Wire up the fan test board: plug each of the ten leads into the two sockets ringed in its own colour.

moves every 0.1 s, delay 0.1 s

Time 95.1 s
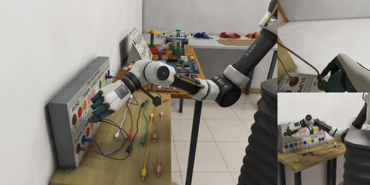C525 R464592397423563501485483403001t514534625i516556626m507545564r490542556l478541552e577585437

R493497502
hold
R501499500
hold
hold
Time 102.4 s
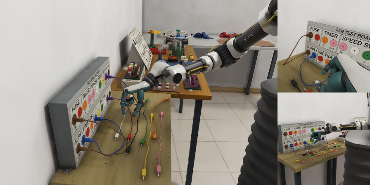C525 R493612440481582447404472492013t516527625i515566626m506543574r490540566l478539560e601567494

R509518513487512486500
R508519510488513486500
R506519505488513487500
R503519498488512488500
R501515495491509490500
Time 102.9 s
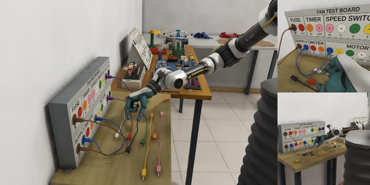C525 R496621444485573433401494516013t516527625i515566626m506543574r490540566l478539560e604569492

R500508495495505494500
hold
hold
hold
R495505483500497501500
R490512469500495501500
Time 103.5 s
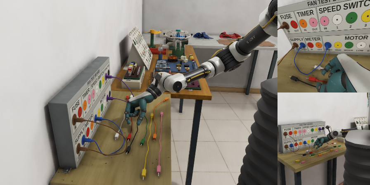C525 R496624443486571431402500520013t516527625i515566626m506543574r490540566l478539560e604573489

R490516466
R494516479501498500500
R498514492
R500511498
R501506500500500500500
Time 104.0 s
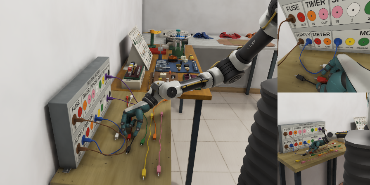C525 R493631433489571430401499515013t516527625i515566626m506543574r490540566l478539560e601581477

R501502499
hold
hold
hold
R500498499t499506500i500494500
hold
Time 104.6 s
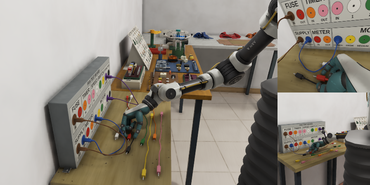C525 R493632433489571430401500515011t516528625i515565626m506543574r490540566l478539560e600582476

Rt499506500i501493500
Rt500506500i501493500
R501499499t500506500i501493500
Rt499503499i500496499
Rt500509497i501490497m500500499r500500499l501500499
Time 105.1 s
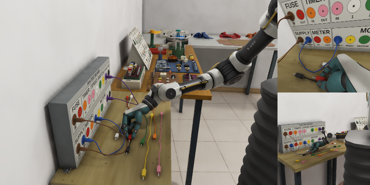C525 R493632433489571430401499515001t516534626i516558627m506543574r490540566l478539560e601582476

Rt500514496i502486496m500500497r500500497l501500497
Rt500513496i502487496
Rt500509497i502491497m500500497r500500497l500500497
Rm500500497r500500497
Rm500500497l500501498
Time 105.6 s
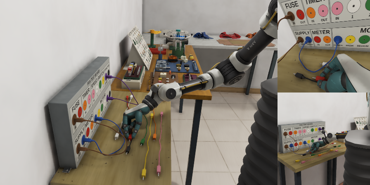C525 R493632433489571430401500515001t516535625i516557626m507544570r490540562l479539556e601582476

Rt500509498m500500497r500501498
Rl500501499
R500498499
R501492499500503499500
R503484500500506498500t500510497i501490497r500501499
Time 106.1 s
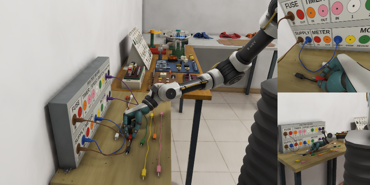C525 R493632433489571430401500516001t515535625i517557626m507544567r490541560l478541554e601582476

R508477499499510497500
R512474497499513496500
R515473494498516495500
R514473491497518495500
R511475490496520496500t501511497i502488496m500501499r500501499l501500499
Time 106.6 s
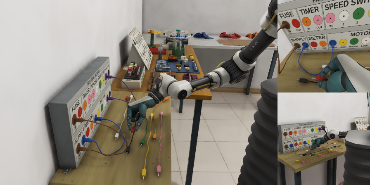C525 R497621432479570432407507537000t515535625i516558627m507544567r490541559l478541554e608582479

R506477489496521497500t501512497i502487496m500501498r500501498l500500498
R501478489496521497500t501514496i502486495m500500497l500501498
R498478489496521497500t501515495i502485495m500500497r499501498l500501498
R495479489496521498500t501514496i502486496
R493479488496521498500t501510497i501490497
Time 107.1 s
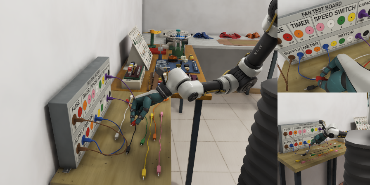C525 R497611428460568438425514565000t514536625i516558627m507544563r490543557l478542552e611589467

R491479487496520498500t501508498i501490497m500500501r500500501l501499501
R490478486497520498500t502509498m500500502r500499502
R490479486497521498500t502509498m500500503l501499502
R489479485496521497500
R487480484496521497500l500500501
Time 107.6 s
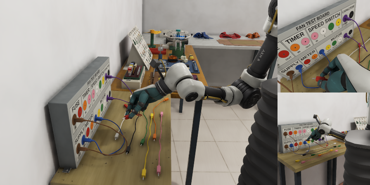C525 R492602422443566451451521585001t515535626i516557627m507544566r490542559l479541553e605595443

R485480483496521497500
R484481482497521497500
R483482481497520497500
R481484481497520497500
R479486480496520498500
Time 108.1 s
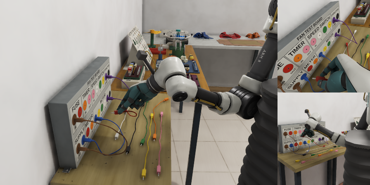C525 R483593415432566468483528594001t515535626i516557627m507544566r490542559l478541554e591590420

R475489481496521498500
R472492482497521498500
R470495486498519497500
R470498490498516498500
R474499496498511499500
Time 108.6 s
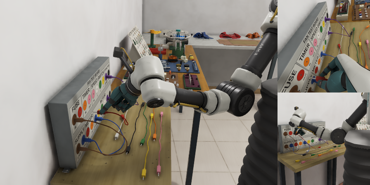C525 R470591409428568487514533593001t515535626i516557627m507544566r490542559l478541554e574577407

R480500500498508499500
R490499501
R497498501
hold
hold
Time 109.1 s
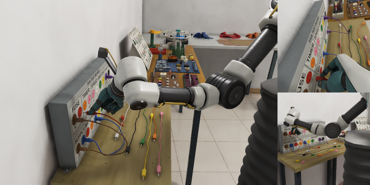C525 R464591409428568491521534592001t515535626i516557627m507544566r490542559l478541554e568572407

hold
R498498500500500499500
R495498501500501497500
R493497501
R494498500
R495498500
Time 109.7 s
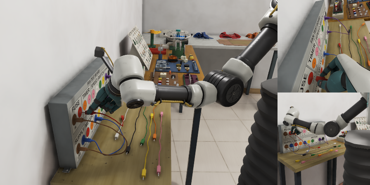C525 R462591409429570492523534591001t515535626i516557627m507544566r490542559l478541554e565569407

R496498500
hold
hold
Rt502510497i502489497
Rt502512496i502488496m500500499l501500499
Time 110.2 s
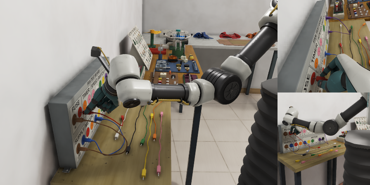C525 R460591410430570492523534591001t514535625i516558627m507544566r490542559l478541554e564568407

Rt502513496i502487496m500500498r500501499
Rt502513496i502485495r500501498l500501498
Rt503514495m500500498r500501498
Rt503522492i504477490m500500499r500500499
R500498499t505531486i507468484
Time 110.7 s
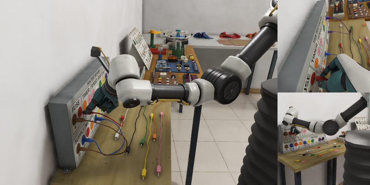C525 R460591410430570492523534591000t514536625i516557627m507545564r490543557l478542552e564568407

R498498498500501500500t505532485i506467483
R495497498500504499500r500500499
R493497497500506498500m500501499
R491497497499507498500
R490497497499507498500
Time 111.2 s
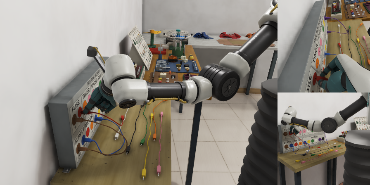C525 R459591409431572496530533590000t513537624i516557627m507545563r490543556l478542551e560563405

R489497497499507498500
R488497497500507498500t508530486
R487498497500506499500
R488498497500505499500
R487497497499505499500t508528487r500501499
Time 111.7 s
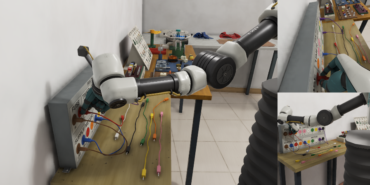C525 R456591409434575504541532586000t510541623i515560627m507546563r490543556l478542551e554552402

R487498497499504500500
hold
hold
hold
R500500500
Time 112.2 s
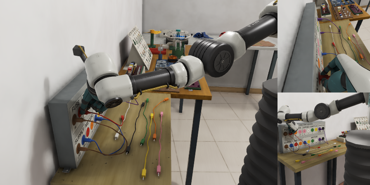C525 R455591409435576506545531583000t507544622i515562627m507546563r490543556l478542551e551545401

R508501502
R509501502
hold
Rt508527488i506466484
hold
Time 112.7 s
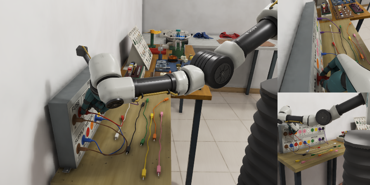C525 R457591409434575505544532584000t509540623i516559627m507545563r490543556l478542551e554553403

hold
R503499499t504515495i502483494
R502499499t501501499i500501500
R503499499t501499499i500503500
R504498499t501497500i500505500
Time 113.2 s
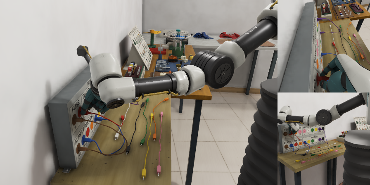C525 R457591409434575505544532584001t508537623i516560627m507545563r490543556l478542551e554553403

R509494500501498499500t502491500i499510499m500500502r500499502l500500501
R514488502503496498500t505489501i499508499m500498507r500496504l500499504
R520484506506493496500t504494501i499503499m500499504r500499505l500499503
R523482509508490494500t503498500m500499506r500499503l501498505
R522486512510487492500t502501500i500498499m499500505r500501504l501500503
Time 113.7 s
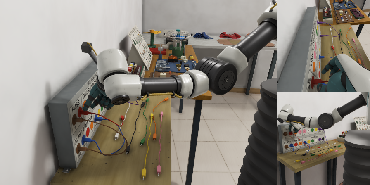C525 R463587411438578505538525589013t513527624i515568626m507544569r490541561l478540555e559561404

R519490514512485491500m499500505l501500502
R514495515512485490500i500499500r500500503l500500502
R511498515512485490500m500500502
R509500515512485490500r500500502
R509501516512484490500r500499501
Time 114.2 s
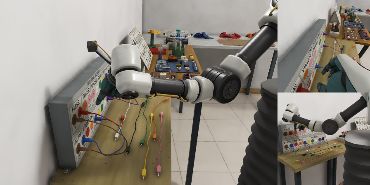C525 R470585418450586506517503598012t515528624i515567626m506543574r490541565l478540559e564569407

R508502517512485490500r500499501l501499501
R507504517511485489500
R506505517511485490500
R506506517511485490500
R506507517512485490500
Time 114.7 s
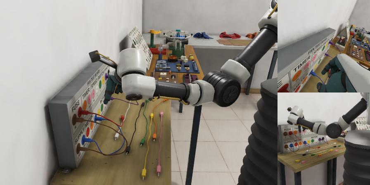C525 R473588427463592511491485598012t515528624i515566626m506543574r490540566l479539560e567574413

R505507516511485489500
R505508517511485489500
R505508516511485490500
R505510516512485490500
R505510516512485490500
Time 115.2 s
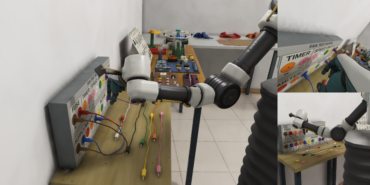C525 R476593435476595521464471589012t515528624i515566626m506543574r490540566l479539560e571579420

R505510516511485489500
R505511515511485489500
R504510515511485490500
R504512515511485490500
R505511515511485490500
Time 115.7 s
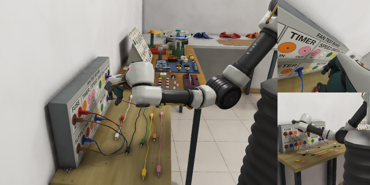C525 R478599443486593533438466571012t515528624i515566626m506543574r490540566l479539560e576583427

R505511515511485489500
R505512514512485489500
R504512515512485489500
R505513515512485490500
R505512515511485490500
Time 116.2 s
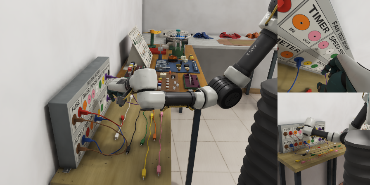C525 R480605451493588548418468547012t515528624i515566626m506543574r490540566l479539560e580586434

R505513514511485490500
R505512514511485490500
R505513514511485489500
R505513514511485489500
R505513514511485490500
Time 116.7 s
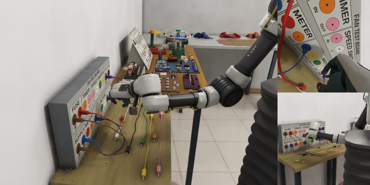C525 R482611458494579561405478520012t515528624i515566626m506543574r490540566l479539560e585588441

R505514513512485490500
R505515512511485490500
R504516510511485490500
R503517509511485490500
R503517507511486491500
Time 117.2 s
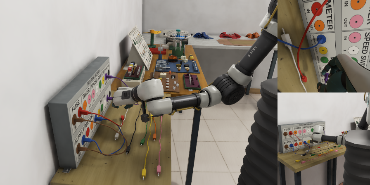C525 R483619464490568573400493493012t515528624i515566626m506543574r490540566l479539560e589589447

R502511503507491494500
R502504501503496497500
hold
R501498499
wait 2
R498508502500508500500
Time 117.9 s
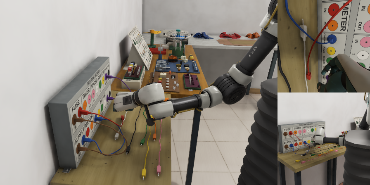C525 R484622465488564576401500485012t515528624i515566626m506543574r490540566l479539560e591590448

R495517504500514500500
R495521503500513500500
R498518502
R501514501
R502511500
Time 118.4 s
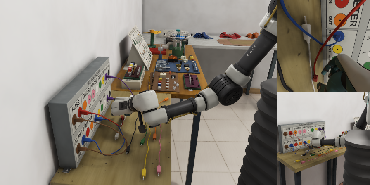C525 R482630467499564577400500499012t515528624i515566626m506543574r490540566l479539560e585588443

R502506499
hold
hold
hold
hold
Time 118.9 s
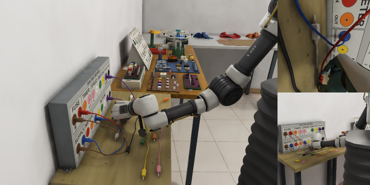C525 R483633467499564577400500499012t515528624i515566626m506543574r490540566l479539560e585588442

hold
R501497500t500504500i500495500
hold
Rt500504500i500494500
Rt500504500i500494500
Rt500504500i500494500
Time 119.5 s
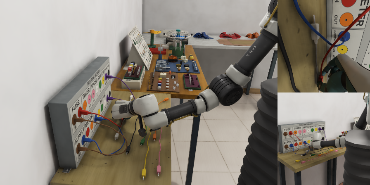C525 R483632467499564577400500498005t515532624i515561626m506544574r490540566l479539560e585588443

Rt500504500i501494500
Rt501502500i501496499
Rt501508498i502490497m500500498r500500499l500500499
R501499500t501513496i502486495m500500497r500500497l501500497
Rt501514496i502485495m500500497
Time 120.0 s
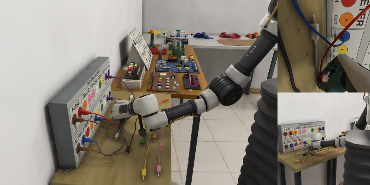C525 R482632467499564577400500498001t515534625i516557626m506544573r490540565l479539559e585588443

Rm500500497r500500497l501500497
R501494499500499500500m500500497r500500497l501500497
R502487499500496500500m500500497r500500497
R504477496501491499500m500500497r500500497l500500498
R508470490501486499500
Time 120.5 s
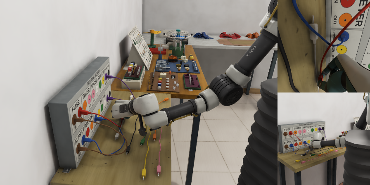C525 R483630467497564577400500495001t515534625i516556626m506544568r490540560l480539554e587589445

R511468482501482498500m500500497r500501497l500501498
R514472476501479498500
R515476471502478498500m500500497
R515479468502477498500m500501498r499501499l500501499
R513481466502478498500
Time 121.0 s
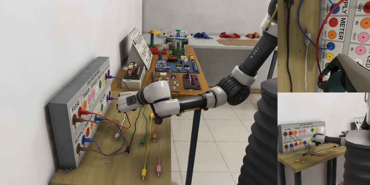C525 R487618457475563574406504465001t515534625i516556626m506544564r491540557l479540552e598592449

R512483464503477498500
R511486462503478498500m500500499r500502499l500501499
R510489462502478498500
R507491463502478498500
R505494465502477498500
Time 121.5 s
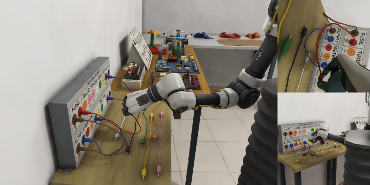C525 R491611439452561563425508434001t515534625i516556626m506545563r490543556l478542551e605594446

R502498467502477498500
R498502471502477498500
R492505474502478498500
R485509477502477498500
R475512481502478498500
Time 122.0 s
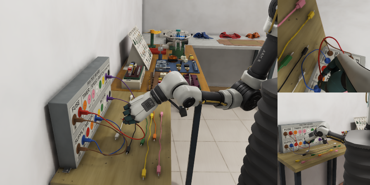C525 R489612425434561544454513412001t515534625i516556626m506545563r490543556l478542551e603594444

R464514485502479497500
R458513491502482497500
R458509496501485498500
R465505500501489499500
R473501502500493500500
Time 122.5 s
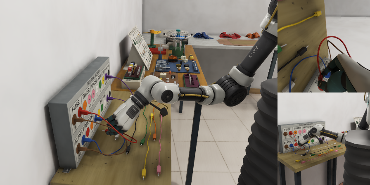C525 R471619419426563525482517403001t515534625i516556626m506545563r490543556l478542551e585588445

R483499502500496500500
hold
hold
hold
hold
hold
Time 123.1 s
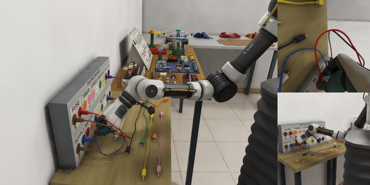C525 R465619420425563521487517402001t515534625i516556626m506545563r490543556l478542551e580585445

R498500500501498504500
R496502500501497507500
R495502500501497507500
R495499500
R495498500
R495498500
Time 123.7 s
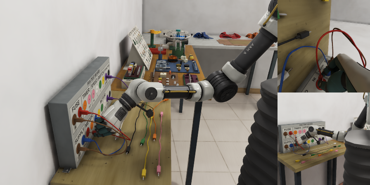C525 R462620420420557519489518402001t515534625i516556626m506545563r490543556l478542551e580585445

R497498499
hold
hold
hold
hold
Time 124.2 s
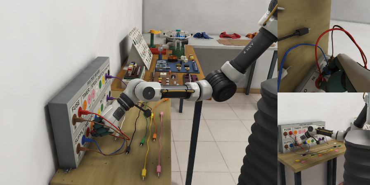C525 R461620420420557519489518402001t515534625i516556626m506545563r490543556l478542551e579585445

R500498500500499500500t502517494i503483493
R500498501t503526490i505475488m500500501r500500501l500500501
R498498502500497499500t504531486i506470484
R495498503500495499500
R492497503500493499500t504531486m500500499r500500499
R491497503500493499500i506470484l500500499
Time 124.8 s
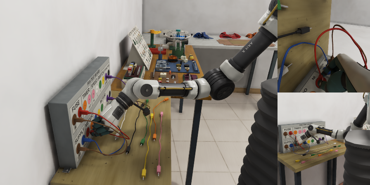C525 R460620421420559515495517402000t515535624i516555626m506545564r490543557l478542552e576583446

R492497504500494499500
R490497504500495500500
R489497504500495500500
R488497504500495500500t502529487
R487497505500496500500
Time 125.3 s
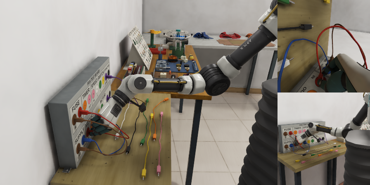C525 R458620421420560507504517401000t517537624i516557626m506545563r490543556l478542551e572579448

R489497505500497500500
R490497504501498501500
hold
hold
hold
R497498500
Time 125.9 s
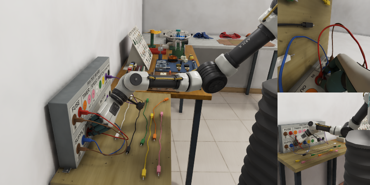C525 R458620422421561504508516402000t518539623i516559627m506545563r490543556l478542551e570578449

R503498498
R504499497
R503498498
hold
hold
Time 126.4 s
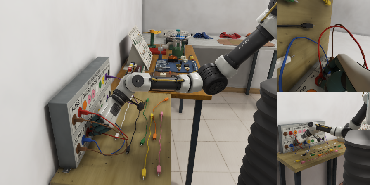C525 R458620421420560505507517402000t517538624i516558626m506545563r490543556l478542551e572579449

hold
hold
Rt502528487
R502498498
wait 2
Rt501515495i503483494
Rt500501500i500501500
Rt500498500i500502500
R503497499t500497500i499504500
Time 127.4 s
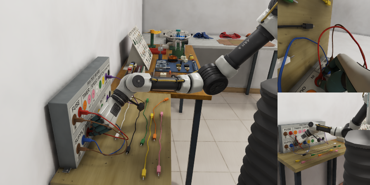C525 R459620421420560505507517402002t517535625i516559627m506545563r490543556l478542551e572580449

R509495498500501500500t499492499i499509499m500500502r500499502l500499501
R517492498500502500500t498492499i499507499m500497504r500497503l501497503
R529491499501504500500t499495500i500504499m500500505r500498506l501498505
R539492501501506501500t499499501m500500504r500499504
R549494503500509502500i500499500m500502505r500500503
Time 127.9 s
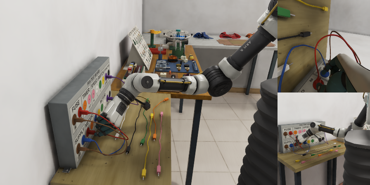C525 R468617421421560509503518402014t516527624i515567625m506544568r490540561l478539555e582584453

R556495504499511502500t499501500m500500506r500500502l500501503
R559493506498513503500r500500502
R559491508497515503500r500500502l500500502
R553489513497518503500m500500501r500500502
R545488518497520502500r500500502l501500501
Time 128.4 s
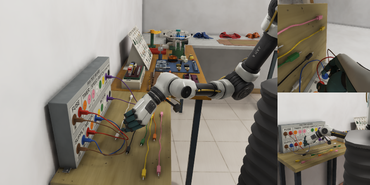C525 R494614425422557524481514403012t515528624i515566625m506544574r490540564l478540558e609591461

R533489523498522501500l501500501
R523491527499522501500
R515494531500522500500l500499501
R512497535500522500500
R511498540499523500500
